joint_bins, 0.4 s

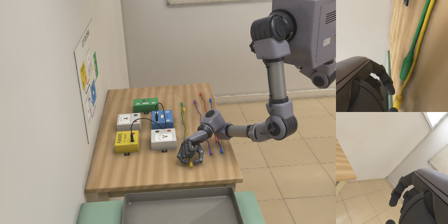R joints 1 14 131 0 -84 14, 469 -340 210, 20 -8 -98, 97 -15 21, 11, tips 16 28 108, 23 65 109, 5 44 74, -11 40 66, -27 38 59. L joints -20 4 93 -63 -90 55, 214 459 14, -55 54 -64, -54 -81 -22, 10, tips 15 -29 108, 22 -64 110, 5 -44 74, -11 -40 66, -27 -38 60. Torso joints 599. Base. Camera -792 1485 918, 67 -61 -42, -69 -72 -6

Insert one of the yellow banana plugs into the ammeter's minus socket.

128 129 128 128 128 128 29 128 128 128 128 128 128 128 128 128 128 128 128 128 128 128 130 127 119 126 131 134 3 128 125 128 127 134 128 128 128 128 128 128 128 128 128 128 128 128 128 128
